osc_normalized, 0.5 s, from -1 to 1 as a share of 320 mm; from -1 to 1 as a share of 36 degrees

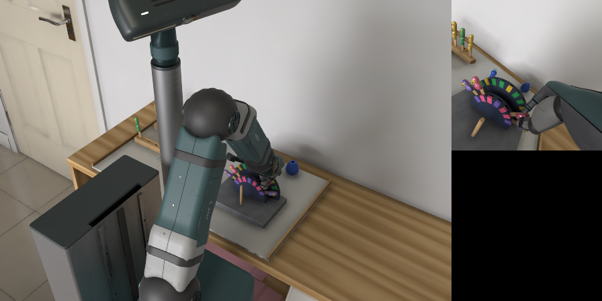R -39 536 107, -13 6 -99, 2 100 5, 1, tips 15 36 125, 16 59 125, 6 44 73. Base. Camera 480 -418 1075, -45 65 -62, 82 57 0

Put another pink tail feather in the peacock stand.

[-0.001, 0.001, -0.001, 0.000, 0.000, 0.000, 0.76, 0.001, -0.023, 0.001, -0.001, 0.021, 0.002, 0.000, 0.000, 0.000, 0.000, 0.000, 0.000]
